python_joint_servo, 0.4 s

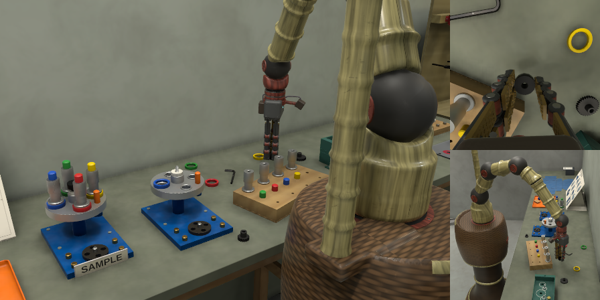R joints 21 30 34 78 0 37 -63, 612 -228 69, 0 0 -100, 66 -75 0, 30. Torso joints 268. Base. Camera -416 675 618, 76 -53 -37, -57 -82 1
arm.servo_j([0.375, 0.531, 0.586, 1.367, -0.001, 0.651, -1.095])
arm.gripper.move(0.030)
torso.move(0.268)
base.move(0.000, 0.000, 0.000)

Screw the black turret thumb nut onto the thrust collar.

arm.servo_j([0.332, 0.386, 0.551, 1.446, 0.001, 0.760, -1.316])
arm.gripper.move(0.000)
